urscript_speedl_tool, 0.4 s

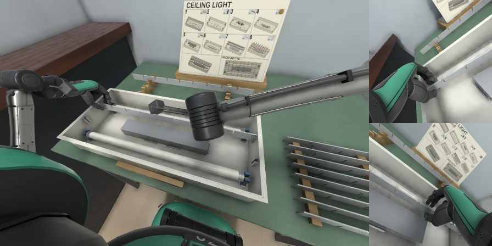R 46 331 254, 3 99 11, 29 -11 95, 20, tips 15 29 125, 24 64 125, 6 64 125, -10 40 66, -22 39 59. L -352 331 376, 3 100 10, -27 10 -96, 20, tips 15 -29 125, 24 -64 125, 6 -64 125, -10 -40 65, -21 -40 59. Base. Head 18 42. Camera 419, -4 78 62, 100 6 0

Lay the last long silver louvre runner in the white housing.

speedl(in_tool([0.009, 0.076, -0.102, 0.02, -0.01, 0.02]), a=5) # right
rq_move(201) # right
set_thumb([0.000, 0.000, 0.000]) # right
set_index([0.000, 0.000, 0.000]) # right
set_middle([0.000, 0.000, 0.000]) # right
set_ring([0.000, 0.000, 0.000]) # right
set_little([0.000, 0.000, 0.000]) # right
speedl(in_tool([0.002, -0.079, -0.101, -0.08, -0.03, 0.03]), a=5) # left
rq_move(202) # left
set_thumb([0.000, 0.000, 0.000]) # left
set_index([0.000, 0.000, 0.000]) # left
set_middle([0.000, 0.000, 0.000]) # left
set_ring([0.000, 0.000, 0.000]) # left
set_little([-0.001, 0.003, 0.002]) # left
set_base([0.000, 0.000, 0.000])
set_head([0.00, 0.00])
